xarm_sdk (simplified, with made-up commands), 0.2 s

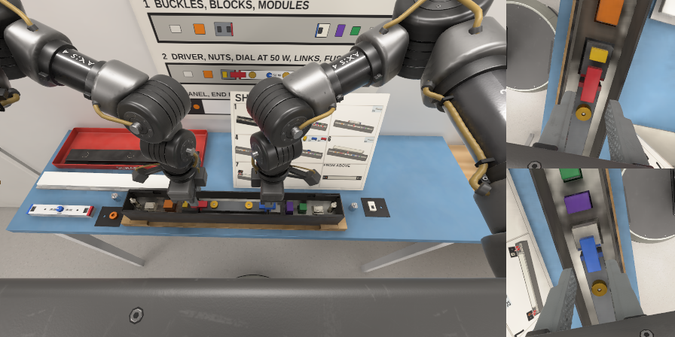R 368 -41 976, 0 0 -100, -100 3 0, 31. L 372 151 976, 0 0 -100, 100 -2 0, 31. Base. Head 0 57. Camera 119 0 1498, 54 0 -84, 0 -100 0
right.set_servo_cartesian([367.7, -41.0, 976.4, 179.8, -0.1, -91.5])
right.set_gripper_position(237)
left.set_servo_cartesian([371.7, 150.6, 976.4, 179.8, 0.0, 88.9])
left.set_gripper_position(242)
base.move(0.0, 0.0, 0.0)
head.move(0.0, 57.3)

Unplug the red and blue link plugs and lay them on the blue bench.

right.set_servo_cartesian([367.9, -41.0, 957.2, 179.8, -0.2, -91.5])
left.set_servo_cartesian([371.9, 151.6, 956.3, 179.8, 0.0, 88.9])
base.move(0.2, 0.0, 0.0)
